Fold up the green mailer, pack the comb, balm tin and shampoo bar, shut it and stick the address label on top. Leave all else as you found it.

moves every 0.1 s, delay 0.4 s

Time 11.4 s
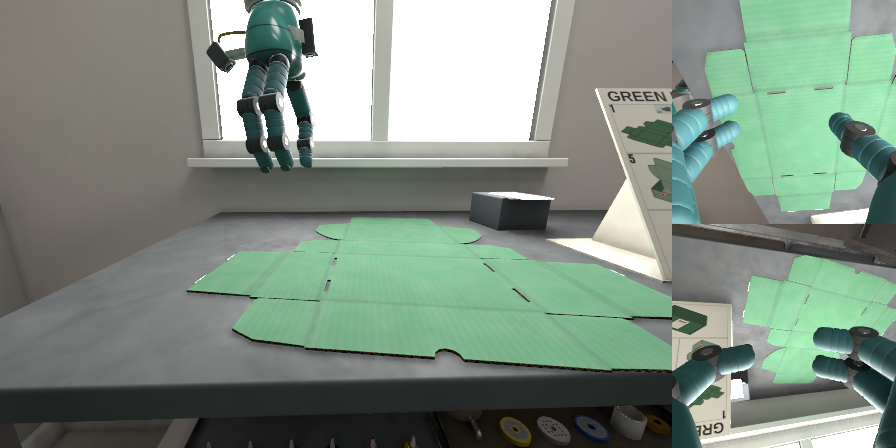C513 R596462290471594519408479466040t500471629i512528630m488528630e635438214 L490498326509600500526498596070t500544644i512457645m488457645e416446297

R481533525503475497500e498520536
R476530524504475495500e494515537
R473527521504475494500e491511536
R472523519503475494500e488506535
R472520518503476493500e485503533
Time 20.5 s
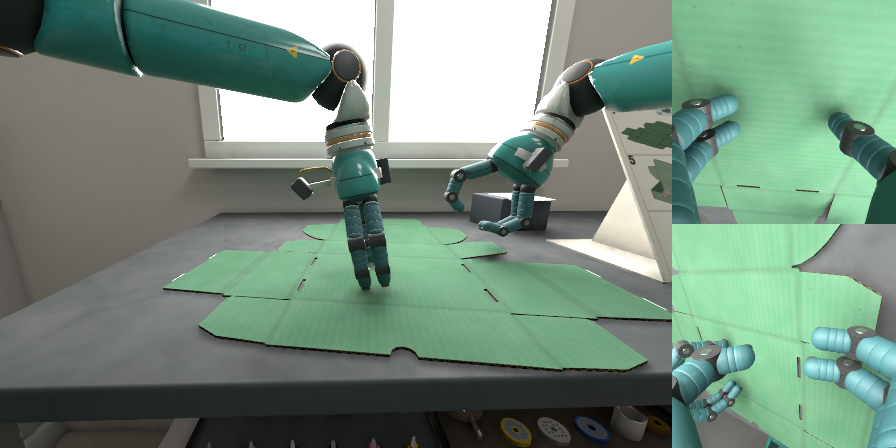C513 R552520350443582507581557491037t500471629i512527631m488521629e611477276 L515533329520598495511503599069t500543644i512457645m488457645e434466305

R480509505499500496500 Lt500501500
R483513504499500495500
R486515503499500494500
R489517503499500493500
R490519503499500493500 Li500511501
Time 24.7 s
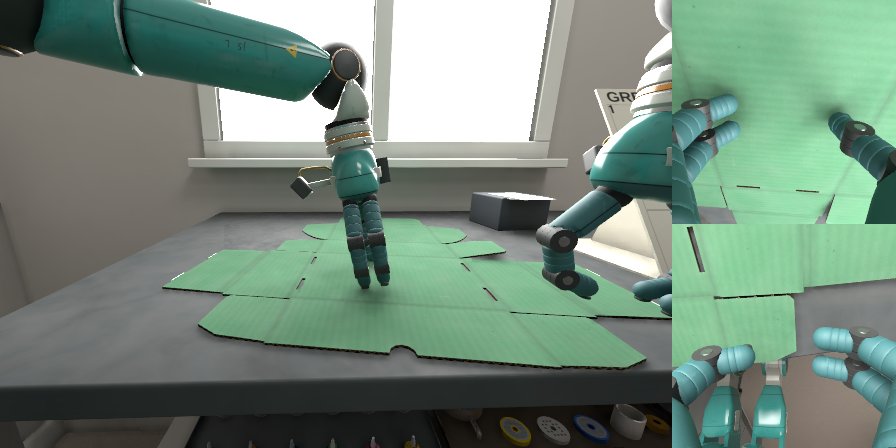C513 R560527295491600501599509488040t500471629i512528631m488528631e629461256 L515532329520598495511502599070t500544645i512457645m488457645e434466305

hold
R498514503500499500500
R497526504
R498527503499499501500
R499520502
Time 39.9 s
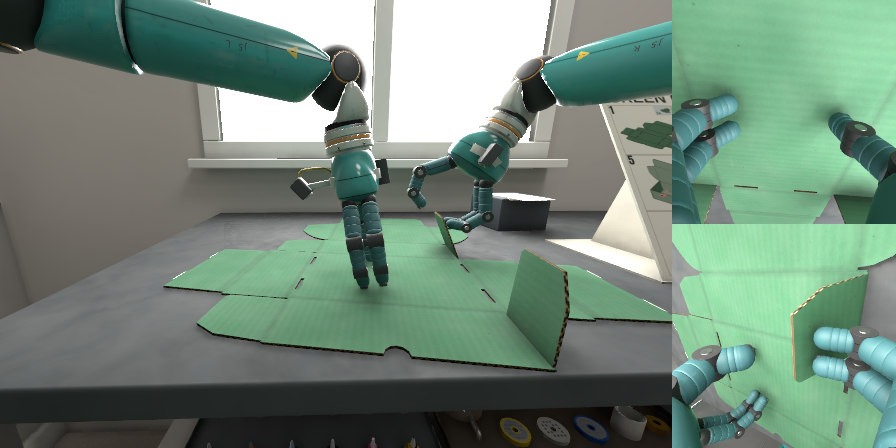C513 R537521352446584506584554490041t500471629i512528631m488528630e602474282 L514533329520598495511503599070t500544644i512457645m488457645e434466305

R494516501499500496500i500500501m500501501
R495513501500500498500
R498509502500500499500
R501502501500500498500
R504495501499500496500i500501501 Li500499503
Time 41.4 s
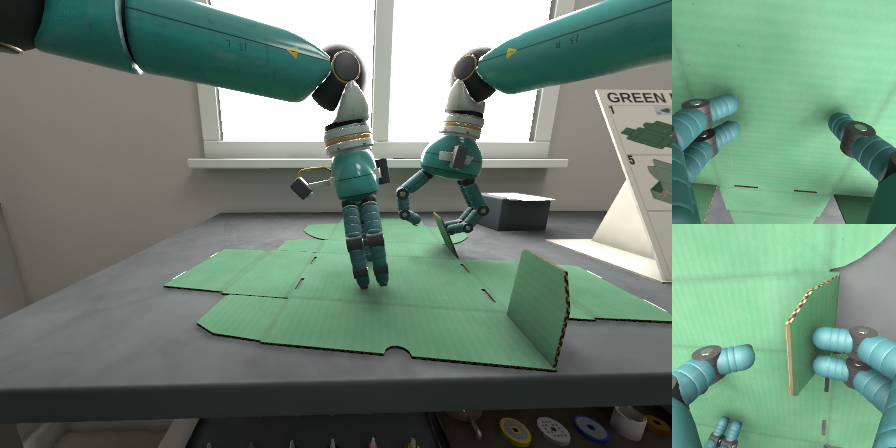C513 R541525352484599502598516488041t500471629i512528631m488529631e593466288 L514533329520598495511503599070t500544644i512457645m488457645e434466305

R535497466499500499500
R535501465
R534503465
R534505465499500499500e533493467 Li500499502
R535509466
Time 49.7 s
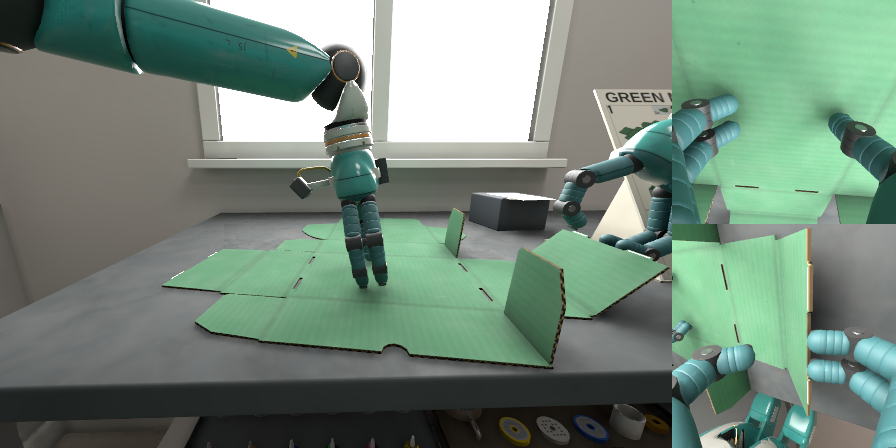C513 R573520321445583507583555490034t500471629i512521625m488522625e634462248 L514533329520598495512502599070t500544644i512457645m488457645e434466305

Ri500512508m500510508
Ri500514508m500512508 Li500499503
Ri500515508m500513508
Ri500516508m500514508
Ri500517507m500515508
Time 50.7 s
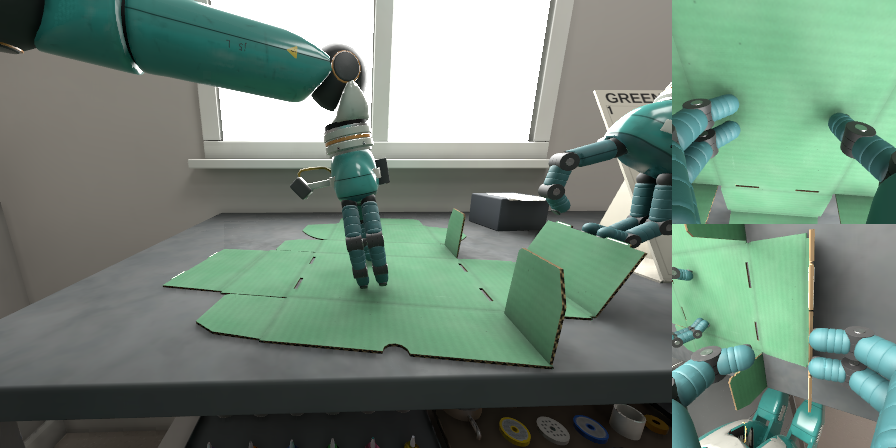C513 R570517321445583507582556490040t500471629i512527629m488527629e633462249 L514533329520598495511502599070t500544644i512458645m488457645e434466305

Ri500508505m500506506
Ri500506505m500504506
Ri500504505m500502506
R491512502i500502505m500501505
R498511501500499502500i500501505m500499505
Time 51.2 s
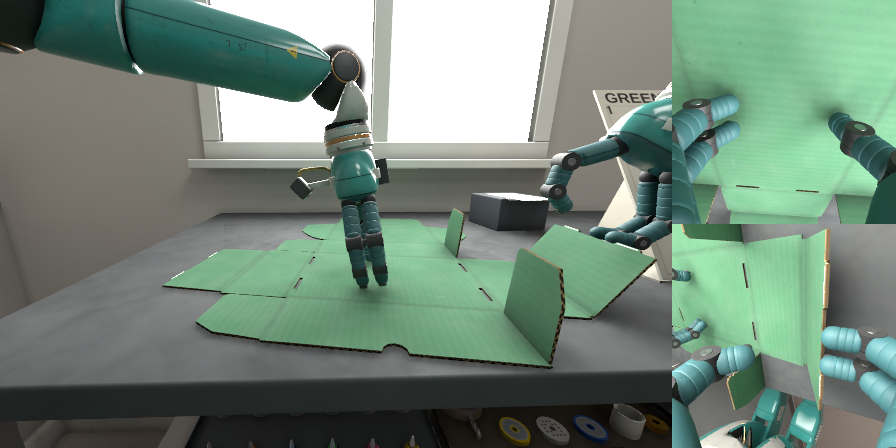C513 R571516321446584507583555490047t500471629i512534631m488534631e633461249 L514533330520598495512502599070t500544644i512458645m488457645e434466305

R507510500499499499500i500500504m500499505 Lt500500499
R515515499499500496500i500500503m500498504 Lt500501499i500497502
R520520498499500494500i500497501m500496501
R517525498499500494500i500495498m500494499e501501498
R510528499499500494500i500495496m500495496e499503503
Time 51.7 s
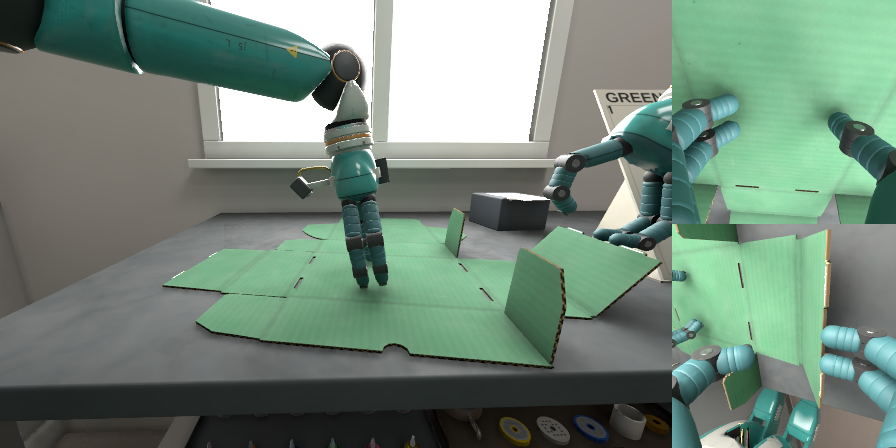C513 R574518321448585506585552490047t500471629i512534634m488534634e633461248 L514532329520598495512502599070t500544644i512457645m488457645e434466305

R495524502i500496496m500497496 Lt500500501i500498503
R482517504m500499496
R474508504m500500498
R473502504501500501500
R477494505502500503500 Li500499503
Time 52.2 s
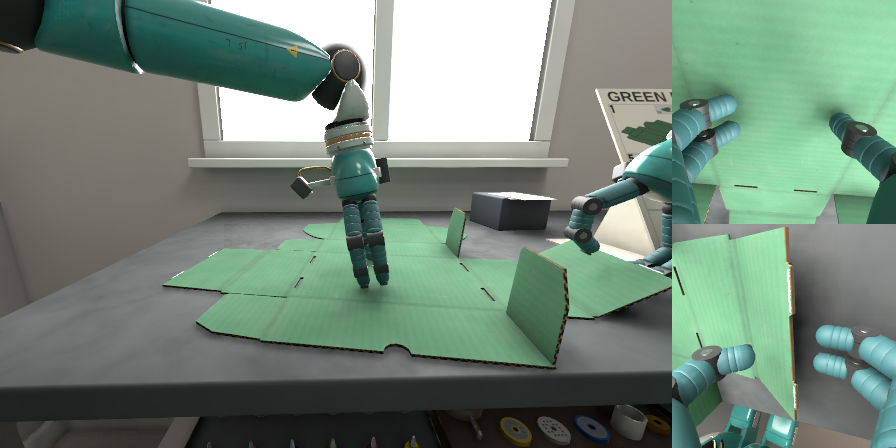C513 R579530320458590505590543489041t500471629i512529632m488528633e633463249 L515532329520598495511502599071t500545644i512456645m488457645e434465305

R483487503504501504500
R486481503506501505500
R486477502507501506500 Lt500499499
R484475503507502507500i500499499
R482475503507502508500m500499500
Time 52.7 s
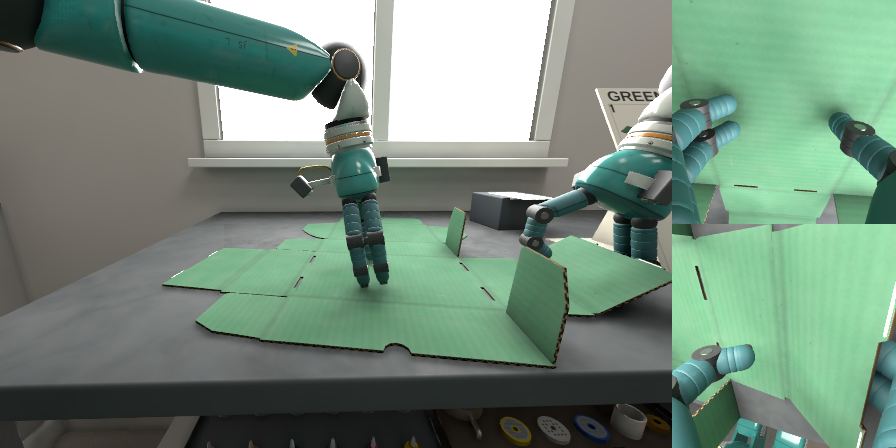C513 R567529321455589508588546490041t500471629i512528631m488528631e631464253 L515532329520598496511502599071t500544645i512456645m488457645e434465305

R480477504508501509500i500498499
R478480504508501509500 Lt500501500i500499502
R476483504508501509500m500497500e501495497
R473486504508501509500 Li500499502
R472490505507502508500
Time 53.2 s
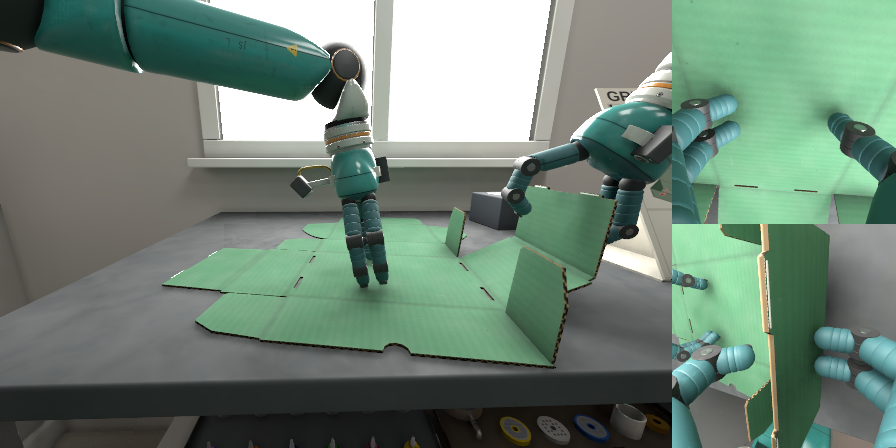C513 R557515322444580521581558495042t500471629i512528630m488530630e633461248 L514532330520598495511502599070t500543644i512456645m488457645e434465305

R476496504504501507500
R494501502500500503500i500500501
R515505500496499499500t500501500m500500502 Li500500503
R527508498494498496500i500501500m500501502
R529509497493498495500 Lt500500501
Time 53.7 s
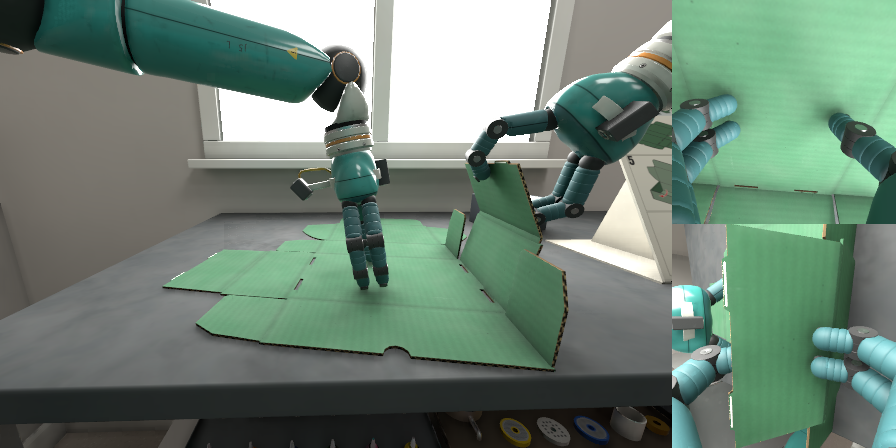C513 R544507324434568532572570501040t500470630i512528630m488527629e633461249 L515533329520598495511502599070t500544644i512456645m488457645e434466305

R529510498492498494500m500501501
R529508498492498494500
R526499499492498494500m500500499
R523488499492500494500
R517478499489508493500
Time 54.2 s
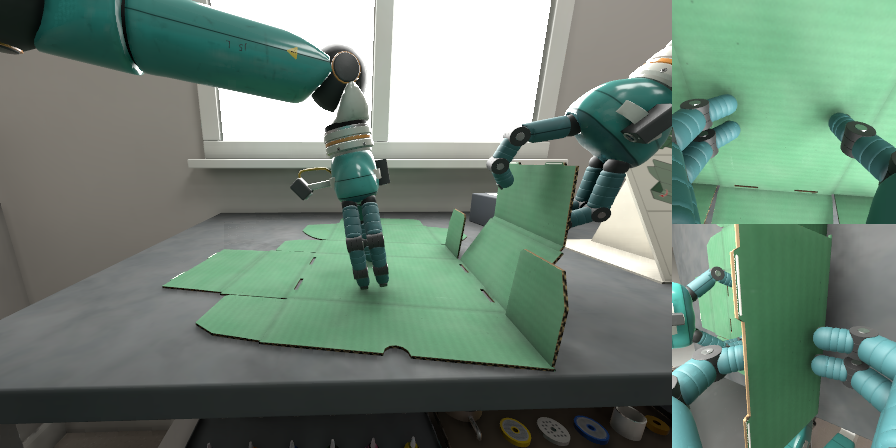C513 R556511322438575522577564497040t500471630i512528631m488528632e634461247 L515533329520598495511502599070t500544644i512456645m488457645e434466305

R513472500485517492500
R505474501483522492500
R497480502484524492500 Li500501503
R488487504485524493500e486488520 Lt500500499
R480491505486525494500
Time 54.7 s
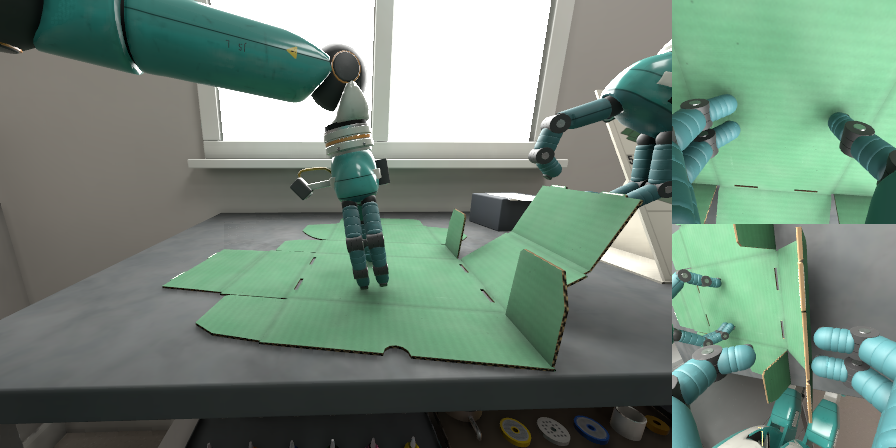C513 R567503321450586513582552476040t500471630i512528630m488528631e633456248 L514533329520598496511502599070t500544644i512456645m488457645e434466305

R475495506487526495500
R472498507487526495500
R470499507488527494500
R471499507490526494500 Lt500500501
R482499504493517496500
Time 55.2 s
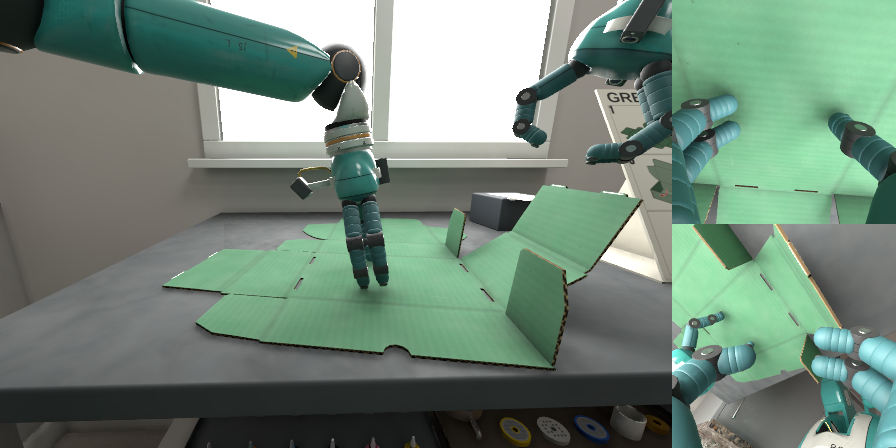C513 R560496322466594507565529430040t500471630i512528630m488528631e625450258 L515533329520598495511502599070t500544644i512457645m488457645e434466305

R494500502
hold
hold
L490495504504506500500t500495494i500508491m500508490
L479478509505512501500t500490489i500512486m500512486
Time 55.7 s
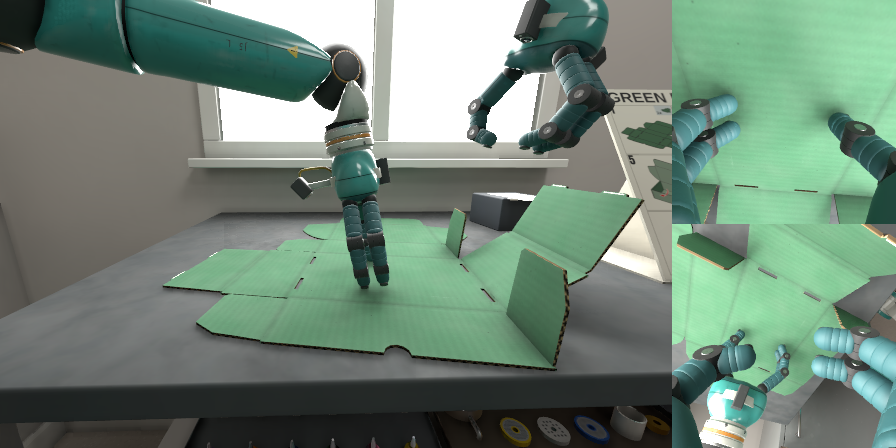C513 R549495324477597503537512408040t500471630i512528630m488528631e616448269 L515533329520598495511502599070t500544644i512457645m488457645e434466305

L468471517506519501500t500489486m500511487
R497501500500502500500t500496500i500504500m500505500 L460478520506525503500t500491489i500507491m500503493
R480507502497512499500t500492506i500512512m500513512e487496511 L462489524506529503500t500494494i500502497m500503497
R463514505494522497500t500488513i500511514m500512514 L469497527505532502500t500497499i500499499m500499499
R455518507494526497500t500488513m500508511 L475504527504533502500t500501506i500503499m500505499
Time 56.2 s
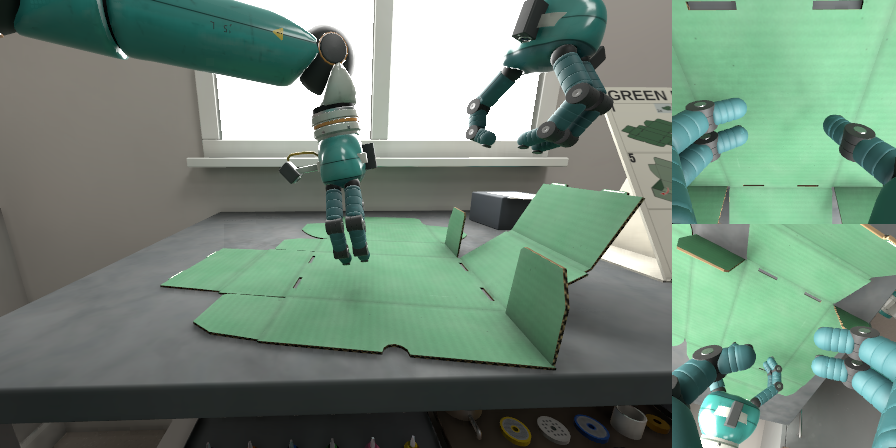C513 R549495324476597503538512408040t500471630i512528630m488528631e616448269 L506525333517598497528498596050t500535635i512468634m488469633e428461303

R457523506495524497500t500492509i500505506m500505506 L480506525504533501500t500507505i500502500m500502500
R465529504497517499500m500502502 L484506523505534501500t500498499i500501500m500501500
R474538504498511500500t500498501i500502501m500502501 L484506522505534501500t500498496i500501500m500500501
R479543503499507501500t500500499 L484507521504534501500
R481545502499505502500e488519510 L484507520504534501500
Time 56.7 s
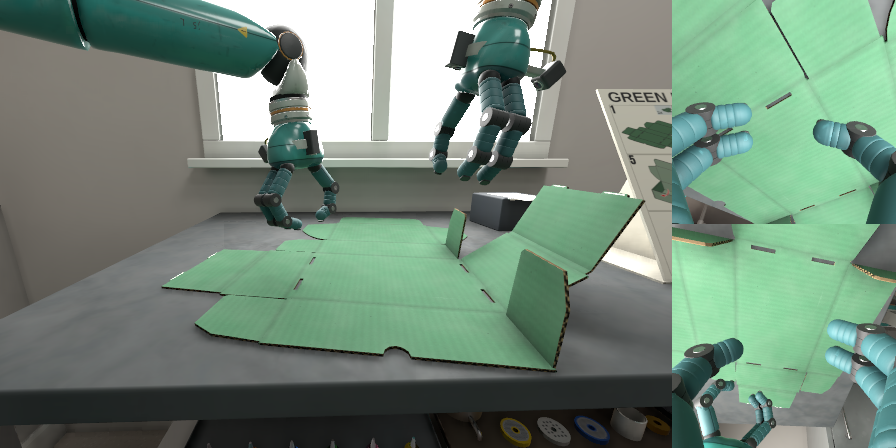C513 R532503326481598502503503400067t500457643i512541644m488541644e603448279 L490524347512599498577492563043t500531634i512471630m488472630e424462302

R485546501500503502500 L484507519504534501500
R490545501500502501500 L485506516504531501500m500500499
R495534501500502501500 L491504509502520500500
R499522500 L497502503501507500500
R501517499
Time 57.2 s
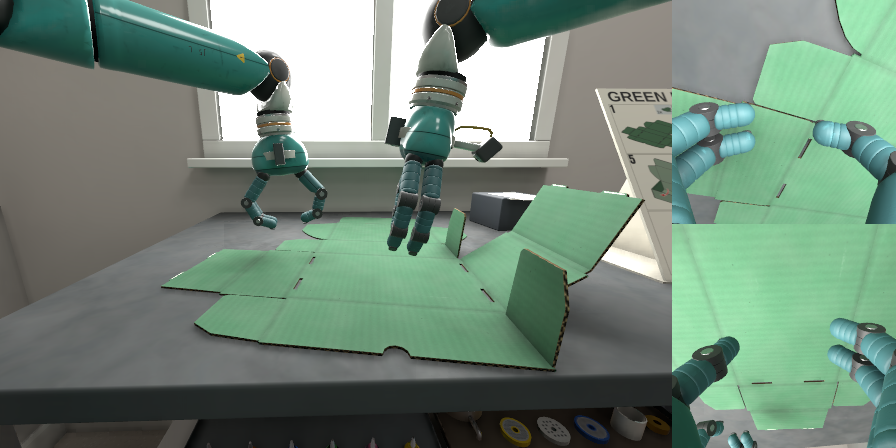C513 R520525327480598502489500401070t500456644i512543645m488543645e595457286 L481527359509600498599491504040t500529630i512472630m488472631e426465303

Ri500499503
Rt500500501
Ri500499504
hold
Ri500499504
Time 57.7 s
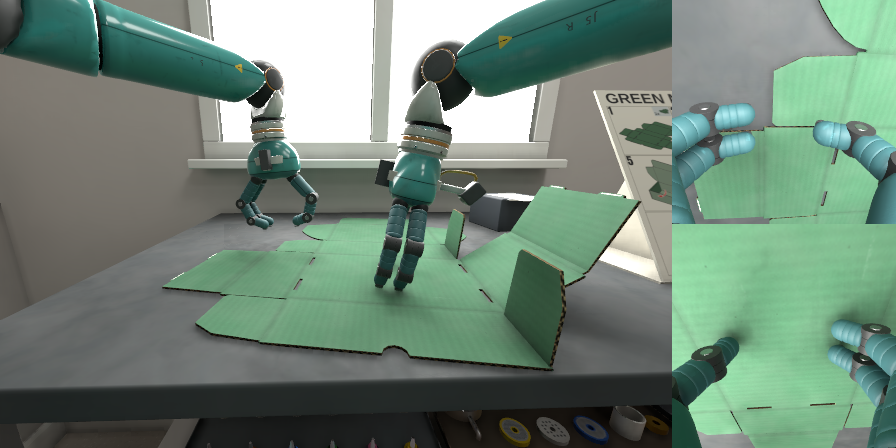C513 R518532328479598502488499401070t500456643i512543643m488543645e593462287 L479528361509600499599491486040t500529630i512472630m488472630e427466304

Rt500500501i500499505 L500501503
hold
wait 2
Ri500499504 L503513501499500499500
L505525501499500498500
L504527501500500498500
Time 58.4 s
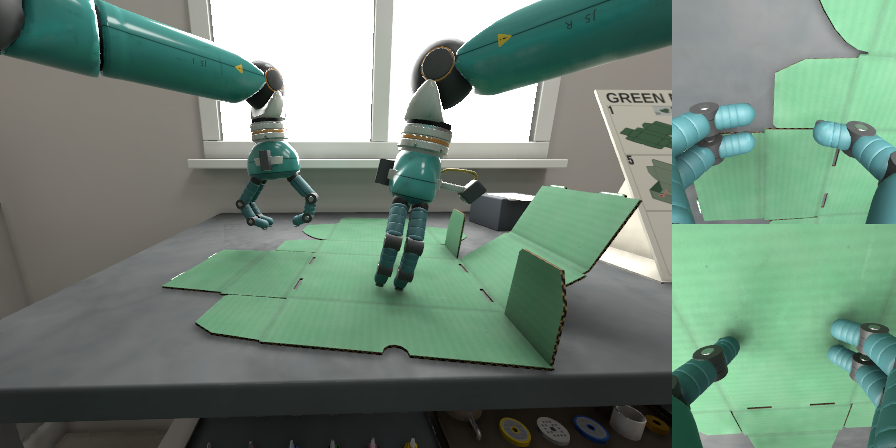C513 R518532328479598501488498401070t500456644i512543644m488543645e593462287 L479528361509600499599491486040t500529630i512472630m488472630e427467304

Ri500500504 L503520501500500498500
L505512500
L509506500i500499501m500500501
L511506500
L510505500i500499502m500500502
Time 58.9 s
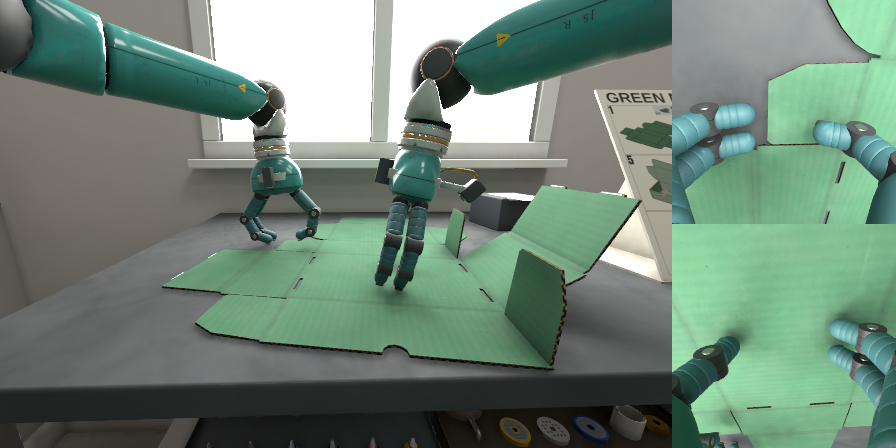C513 R518531328479598500488498401070t500456645i512543645m488543645e593462287 L480537361511599499598489486040t500529630i512472630m488472630e428472304

L507505500
Ri500501504
Rt500500499
Lm500503502
Li500503502
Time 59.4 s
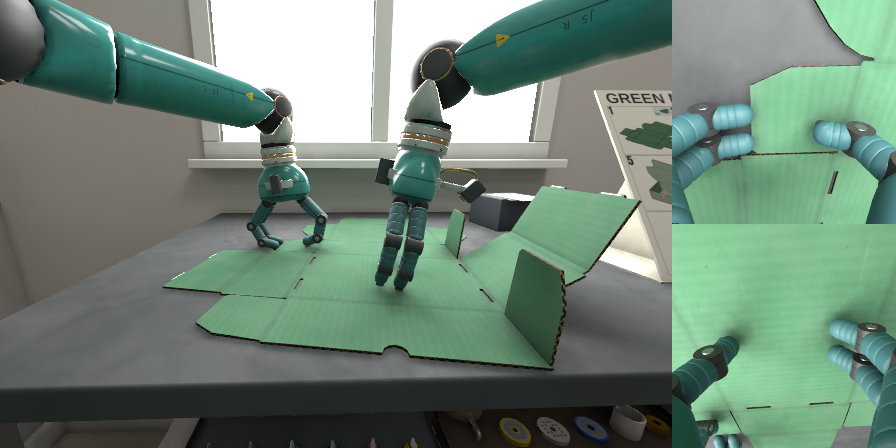C513 R518532328479598500488498401070t500456645i512542645m488543645e593462288 L484537361511599499599489487042t500529630i512470630m488470630e430472304

Ri500502503 L505505500499501497500m500504502
L505503500499501496500
L504501501499501494500i500504501m500505501
Ri500503503 L503498501499500493500m500506500
Rt500500501 L503496501499500491500i500505500
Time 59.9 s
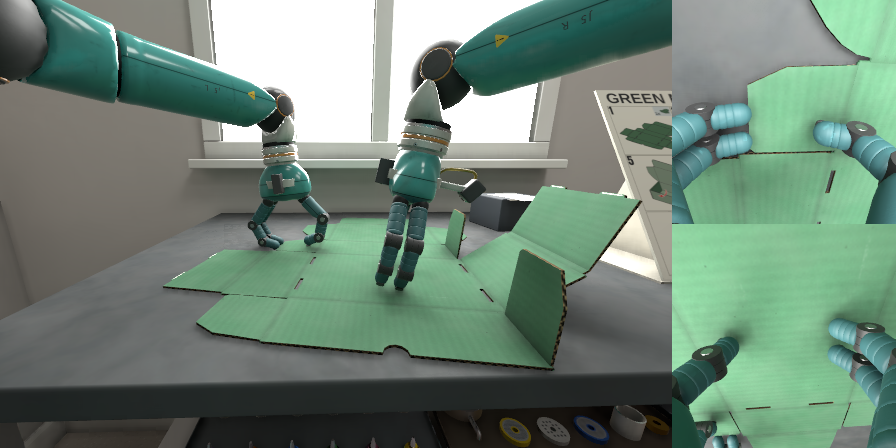C513 R518532328479598499488497401070t500456644i512542645m488543645e593462288 L484537361512599499598488487043t500529630i512470631m488469631e430472304

L503493501498501488500i500505499
Ri500503503 L503489501498501486500i500506498m500507498
L505487501498500485500m500507497
L507487500498500485500i500506497m500508497
R500517499503500500500 L508488500498501486500i500506497m500508497
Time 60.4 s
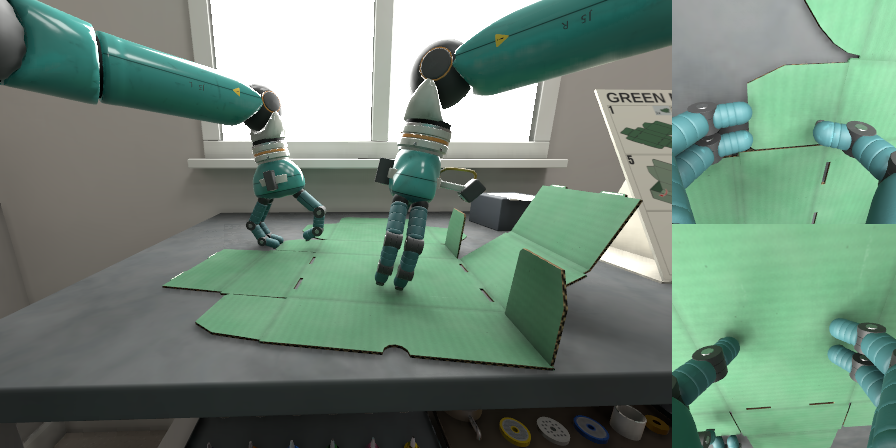C513 R518531328479598500488497401069t500457644i512543645m488543645e593462288 L484535361525597497596475487043t500529630i512470633m488470633e425473303

L508493500499501491500i500506497m500508497
Rt500498500 L508498500
Ri500503503 Li500505499
hold
Li500503500m500505500
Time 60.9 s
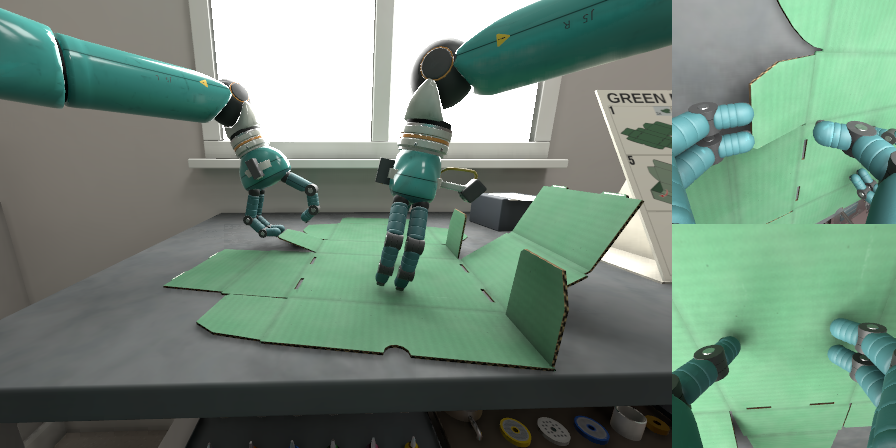C513 R518531328480598500488498401070t500457644i512543645m488543645e593462288 L484528361545589494588454488040t500529630i512472630m488472630e418475301

Li500503501
L509500500499501496500m500504501
L512495500498501491500i500502501
L515492499498500490500i500502501m500504501
R500517500i500503503 L516493498499500492500i500501502
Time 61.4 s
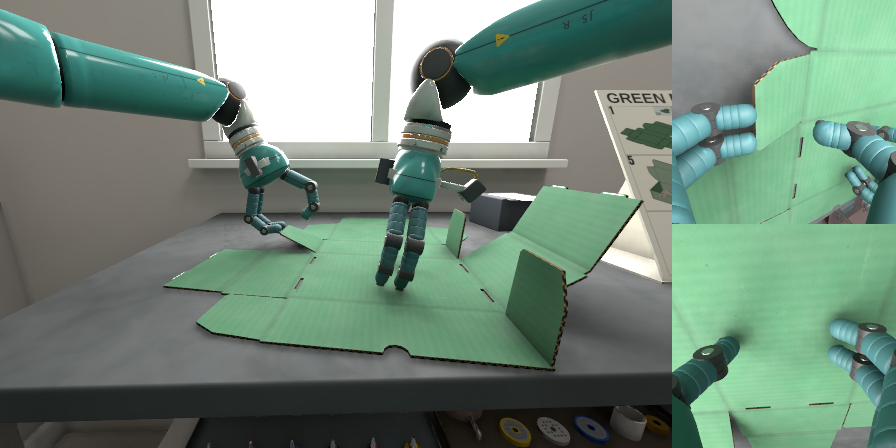C513 R518532328479598500488498401070t500456644i512543645m488543645e593462288 L484527361545589494588454488039t500529630i512474629m488473629e418475301

L518495498499501494500m500503502
L519498498m500501503
L522499497i500497504
L524499497i500494504m500497504
L526501497i500492505m500494505
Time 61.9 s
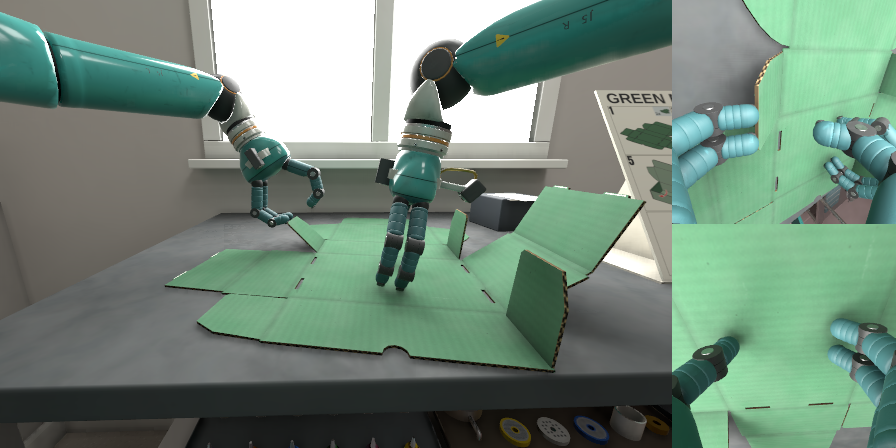C513 R518532328480598500488498401070t500456644i512543645m488543645e593462288 L489521361556583493582444489036t500529630i512476628m488476628e418475301

L527504497i500490505m500492505
L524508498499500501500i500489505m500491505
L523508499500500502500i500496500m500493502e516498504
L520510499501500504500i500501498e515496503
L516514499501500506500m500498500
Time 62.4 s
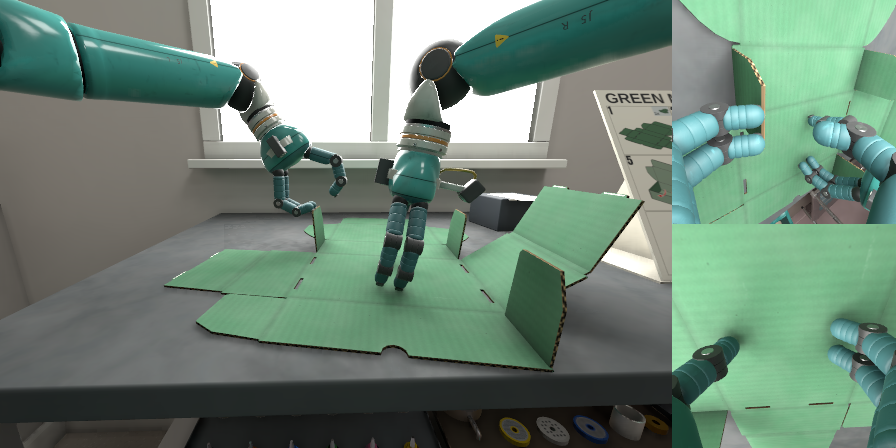C513 R518531328479598500488498401070t500456644i512543645m488543645e592462288 L500519358556582492581443488038t500529630i512474632m488475631e424474303

L513517499501500507500
Ri500502504 L511518500501500507500m500500499
L509519500501499506500m500501499
L508518501501500505500m500501499
L506515501500500504500m500501499
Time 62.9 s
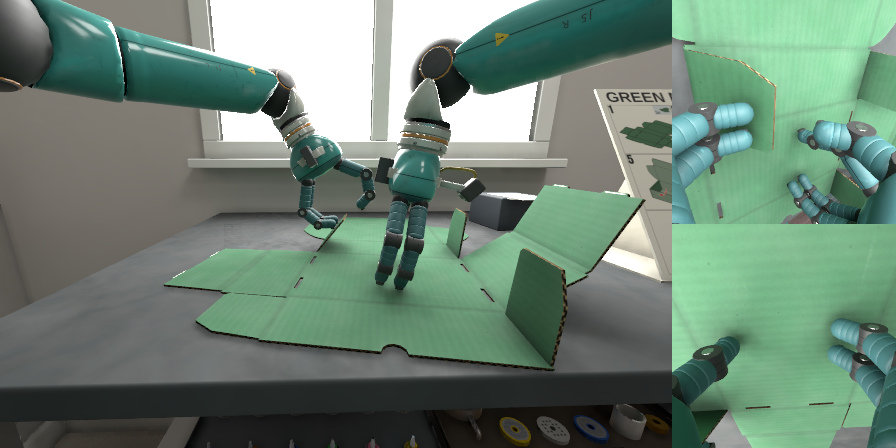C513 R518531328479598500488498401070t500456644i512544645m488543645e593462288 L510524357549587493586451487042t500529630i512471631m488469633e433473305

L504512501m500501499
L501505501500500501500
Ri500502503 L497496501500500503500
L494490502501500506500t500492500i500508500m500508500
L490487503501500510500t500488500i500512500m500512500
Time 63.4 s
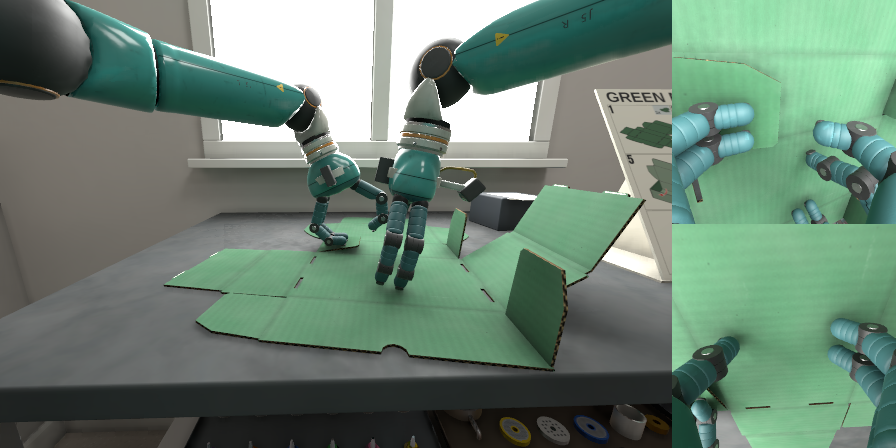C513 R518531328479598500488497401070t500456644i512544645m488543645e592462288 L514532357542591494590458487041t500529630i512472631m488471631e439475305

L486490503501500513500i500512500m500512500
L483493504502500515500t500492500i500511500m500511500
L480498504502500515500t500494500i500505500m500505500
L478502504502500515500t500498500i500501500m500502500
L478504505501500513500t500501498i500504499m500503499
